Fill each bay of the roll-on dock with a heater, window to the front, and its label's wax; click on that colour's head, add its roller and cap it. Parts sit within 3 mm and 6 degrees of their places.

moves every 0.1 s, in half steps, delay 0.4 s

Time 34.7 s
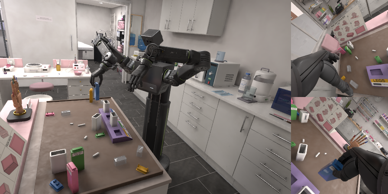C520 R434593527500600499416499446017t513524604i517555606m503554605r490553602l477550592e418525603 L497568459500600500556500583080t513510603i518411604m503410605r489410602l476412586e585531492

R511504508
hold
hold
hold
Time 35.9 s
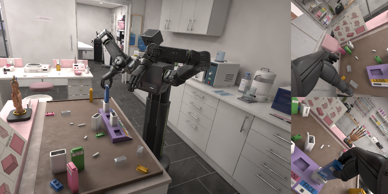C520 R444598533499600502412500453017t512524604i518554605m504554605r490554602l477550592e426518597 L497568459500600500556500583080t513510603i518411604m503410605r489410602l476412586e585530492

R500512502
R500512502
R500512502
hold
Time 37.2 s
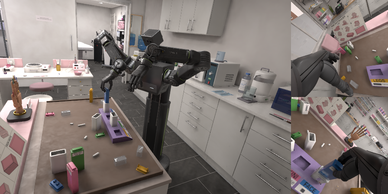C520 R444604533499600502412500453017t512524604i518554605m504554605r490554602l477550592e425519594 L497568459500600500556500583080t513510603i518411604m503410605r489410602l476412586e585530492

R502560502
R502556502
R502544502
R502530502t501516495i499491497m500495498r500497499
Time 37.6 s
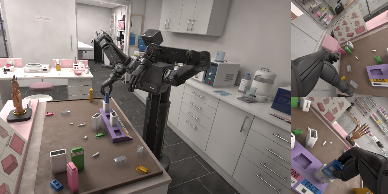C520 R444611533499600502412500453017t512524604i518554605m504554605r490553602l477550592e424522590 L497568459500600500556500583080t513510603i518411604m503410605r489410602l476412586e585530492

R502520502t500506499i500497500m500498500r500499500
Rt500499500i500501500m500501500r500501500l500501500
Rt500499500i500501500m500501500r500502500l500502500
R502504502t500498500i500502500m500502500r500502500l500503500
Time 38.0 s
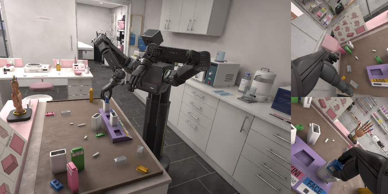C520 R444619533499600502412500453017t512524604i518554605m504554605r490553602l477550592e423526583 L497568459500600500556500583080t513510603i518411604m503410605r489410602l476412586e585531492

Rt500498500i500502500m500502500r500503500l500503500
R500496502t500495500i500505500m500506500r500507500l500507500
R499474504t500494500i500507500m500507500r500508500l499513500
R499450504l500510500
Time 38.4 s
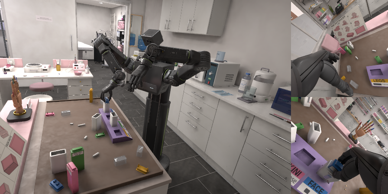C520 R444621533499600502412500453021t512522605i518556606m504555605r489555602l477551592e423527582 L497568459500600500556500583080t513510603i518411604m503410605r489410602l476412586e585531492

R501430504i500503500l500507500e510462549
R502424502t500499500e512462552
R502442502
hold
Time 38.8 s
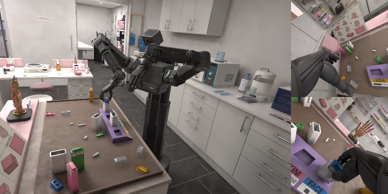C520 R444619533499600502412500453032t512517605i518562606m504562606r489562603l476561592e423527582 L497568459500600500556500583080t513510603i518411604m503410605r489410602l476412586e585531492

hold
hold
hold
hold
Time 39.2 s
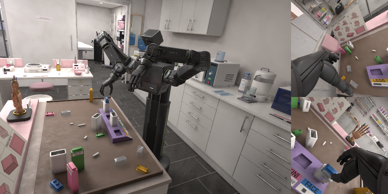C520 R444608534499600502412500453035t512515604i518563606m504563606r489564603l477565592e425521591 L497568459500600500556500583080t513510603i518411604m503410605r489410602l476412586e585531492

hold
hold
R498500502
hold
hold
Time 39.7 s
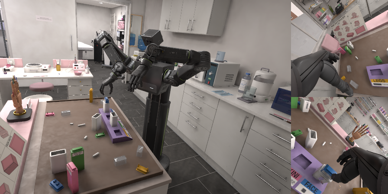C520 R444608533499600502412500453035t512515605i518563606m504563606r489564603l477565592e425521591 L497568459500600500556500583080t513510603i518411604m503410605r489410602l476412586e585531492

hold
hold
B500502497
B501507490
B502515478
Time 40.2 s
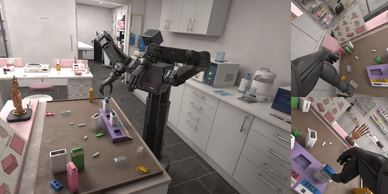C520 R444608533499600502412500453035t512515605i518563606m504563606r489564603l477565592e425521591 L497568459500600500556500583080t513510603i518411604m503410605r489410602l476412586e585531492

B504523466
B506530455
B507537445
B508543437
B509547430
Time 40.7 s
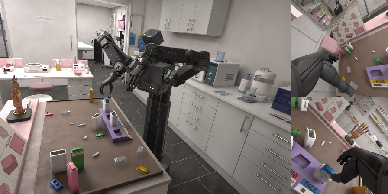C520 R444608535499600502410500457035t512515605i518563606m504563606r489564603l477565592e428521594 L493567458500600500560500580080t513510603i518411604m503410605r489410602l476412586e583531485

B511550424
B511552421
B512554419
B512554420
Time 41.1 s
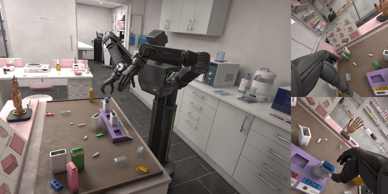C520 R446608537500600502405500470035t512515605i518563606m504563606r489564603l477565592e437521598 L484568454500600500570500571080t513510603i518411604m503410605r489410602l476412586e577531471

B511552421
B510549426
B509546431
B508541439
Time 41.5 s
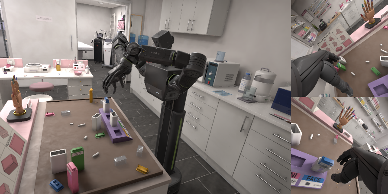C520 R450608542500600502400500495035t512515605i518563606m504563606r489564603l477565592e459521602 L466568452500600500586500551080t513510603i518411604m503410605r489410602l476412586e557531441

B507535447
B505528457
B504521468
B502514480
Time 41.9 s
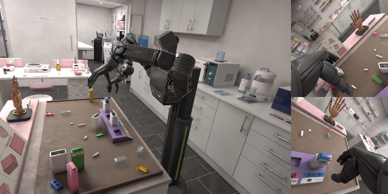C520 R453608544500600502401500514035t512515605i518563606m504563606r489564603l477565592e472521602 L452568453500600500594500534080t513510603i518411604m503410605r489410602l476412586e542531428

hold
hold
hold
hold
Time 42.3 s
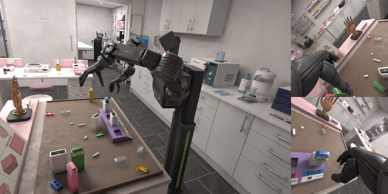C520 R456608545501600502404500527035t512515605i518563606m504563606r489564603l477565592e482521601 L442568455500600500598500521080t513510603i518411604m503410605r489410602l476412586e529530419

hold
hold
hold
hold
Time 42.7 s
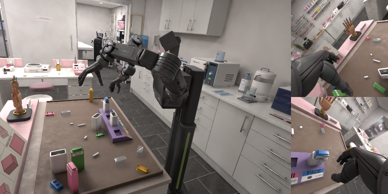C520 R456608546501600502404500528035t512515605i518563606m504563606r489564603l477565592e483521601 L442568456500600500598500519080t513510603i518411604m503410605r489410602l476412586e528531418

hold
R498496500500496500500 L500518492500498500500
R493492496500488500500 L494540478500496500500
R481486492500476500500 L486566450500494500500
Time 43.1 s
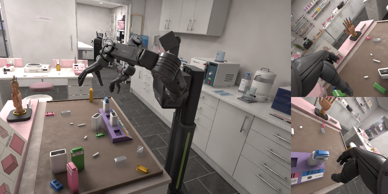C520 R456608546501600502404500528035t512515605i518563606m504563606r489564603l477565592e483521601 L442568456500600500598500519080t513510603i518411604m503410605r489410602l476412586e528531417

R470482488500464500500 L479580426500490500500t500498501i500502501m500503500r500503500l500502501
R462478486498456500500 L474590409500486500500t500494502i500503501m500502500r500504500
R459476483498452502500e495538554 L472592402500486502500t500474504i500513503m500507501l500502501
R459474483498450502500e485556562 L472594400500486502500t500496501i500502501m500501500e494560472
R459476483498450502500e479570563 L472594398498486502500t500504499m500501500e491560476
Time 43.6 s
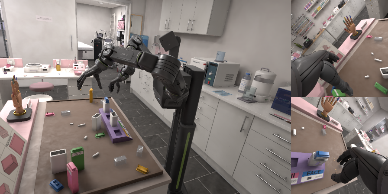C520 R454607545501600502402500520035t512515605i518563606m504563606r489564603l477565592e484522604 L440575451500600500598500522080t513510603i518411604m503410605r489410602l476412586e527535414

R458476485498450502500e483566554 L471594398498484500500e488566479
R458476485498452500500e490550539 L471594396498484500500e485562485
R458476485498450500500 L471594396500484502500e482556490
R459476483500450500500 L473592396500484502500
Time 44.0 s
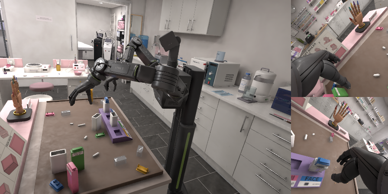C520 R447603542500600501400500493035t512515605i518563606m504563606r489564603l477565592e482529613 L435590434500600501596500529068t513497606i518418606m503415606r490414602l476414587e527545410

R459482483498450502500 L473590396500484502500
R458488485498450502500 L472584400498484502500
R458494485498452502500 L475568417498488502500
R460496485498454500500 L479546436498490502500
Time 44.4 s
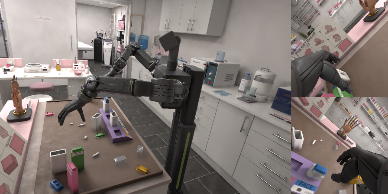C520 R441599539500600501405501468035t512515605i518563606m504563606r489564603l477565592e481535618 L430604419501600500593499537079t513507604i518416606m503414605r490414602l476414587e525552408

R468498489500462500500 L487524463
R479498492500472502500 L495508483
R491498496500484502500 L501500496
R498498500
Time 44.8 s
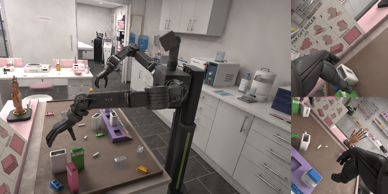C520 R433597536500600500418500442035t512515605i518563606m504563606r489564603l477565592e480539619 L425619402501600500590499545079t513507604i518416606m503414605r490414602l476414587e521560408

hold
hold
hold
hold
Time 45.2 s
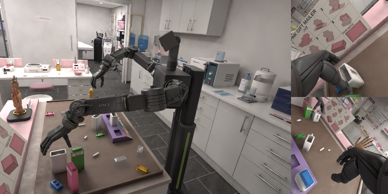C520 R429597534500600500431500428035t512515605i518563606m504563606r489564603l477565592e477542618 L424622397500600500588500547079t513507604i518416606m503414605r490414602l476414587e519562409

hold
L504496503
hold
L504496503
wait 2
L502508502
L502522500
L502538500
L502548500t500497500m500502500r500503500l500499500
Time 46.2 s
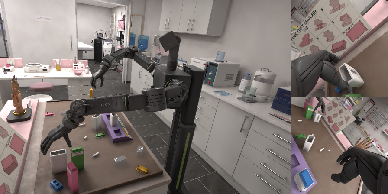C520 R429597534500600500431500428035t512515605i518563606m504563606r489564603l477565592e477542618 L424622397500600500588500547079t513507604i518416606m503414605r490414602l476414587e519562409

L502546502t500491500i500505500m500508500r500508500l500504502
L502536502t500488500i500509500m500511500r500512500l500507503
L502520502500500500500t500489500m500512500r500512500l501510504
Lt500501500i500494498m500498500r500499500l500501501
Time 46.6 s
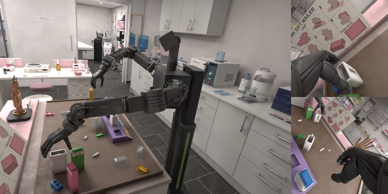C520 R429597534500600500431500428035t512515605i518563606m504563606r489564603l477565592e477542618 L424627397500600500588500547078t513506604i518416606m503415605r490414602l476414587e518564409

Lt500495501i500494500m500497500r500496500
Lt500486501i500500501m500499500r500495500
Lt501478498i500512501m500508499r500502500l500501500
hold
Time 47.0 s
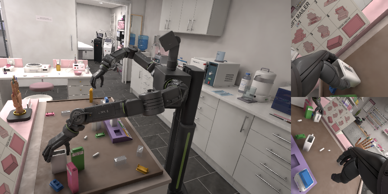C520 R429597534500600500431500428035t512515605i518563606m504563606r489564603l477565592e477542618 L424632397500600500588500547061t513497605i518423606m503424606r489425602l478425592e517566409

hold
L502494500t501482498i500506500m500508500r500502500
L504480501r500502500
L504460503
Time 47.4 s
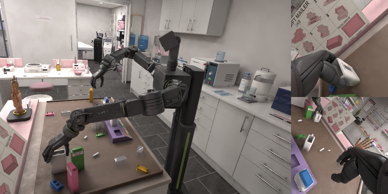C520 R429597534500600500431500428035t512515605i518563606m504563606r489564603l477565592e477542618 L424632397500600500588500547058t513493605i518421606m503423605r489422602l477424591e517566409

L504430503
L502404502
L502384502e510460502
L502380502e507456506
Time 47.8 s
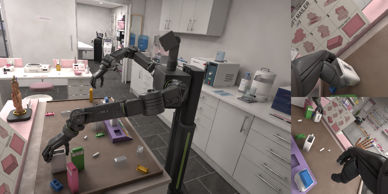C520 R428597534500600500431500428035t512515605i518563606m504563606r489564603l477565592e477542618 L424630397500600500588500547057t513492605i518422606m503423605r489424602l478427592e518565409

L504384503e505458507
L505396505500502500500e503464507
L513426515500508500500
L522456529500518500500
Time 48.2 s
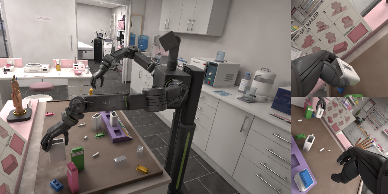C520 R429597534500600500431500428035t512515605i518563606m504563606r489564603l477565592e477542619 L424613397500600500588500547057t513492605i518422606m503423605r489424602l478427592e520559408

L537480549500530500500t499483498r501502500
L550492564500540500500
L558496574500548500500
L560498576500550500500
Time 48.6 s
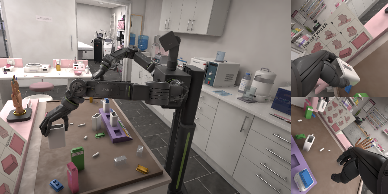C520 R428597534500600500431500428035t512515605i518563606m504563606r489564603l477565592e477542618 L425600399500600500590500543057t513492605i518422606m503423605r489424602l478426592e522555408

L559498578502550500500
L559498578502550498500
L561500578502550498500e539510488
L561498578500552498500
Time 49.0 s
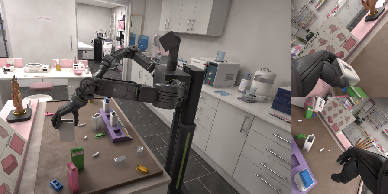C520 R429597534500600500431500428035t512515605i518563606m504563606r489564603l477565592e477542618 L433599410500600499598500520057t513492605i518422606m503423605r490424602l478426592e531556404

L561500578500552500500
L559500578500550500500
L559512578502550500500
L559524578502550498500
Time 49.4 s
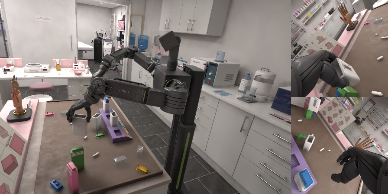C520 R429597534500600500431500428035t512515605i518563606m504563606r489564603l477565592e477542618 L442599421500600500600500495057t513492605i518422606m503423605r490424602l478426592e537558402

L561538578502550498500
L561544578502550498500
L561550578500550498500
L559550578500550498500
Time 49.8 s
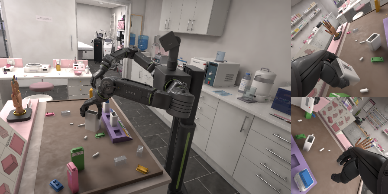C520 R429597534500600500431500428035t512515605i518563606m504563606r489564603l477565592e477542618 L451600434499600499594500467057t513492605i518422606m503423605r490424602l478426592e543560400

L559552578500552500500e500508498
L559552578502552500500e489506502
L561550578502550500500
L560548576502548498500
